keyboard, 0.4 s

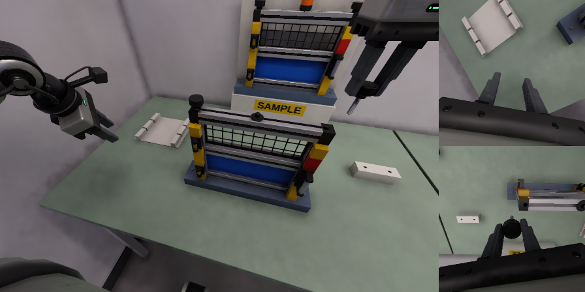R 246 130 271, 0 100 0, -100 0 2, 30. L -290 286 345, 11 91 40, 48 31 -82, 41. Base. Head 15 45. Camera 481, 0 71 71, 100 0 0

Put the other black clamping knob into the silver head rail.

R> a31 f3 s9 q14 x9
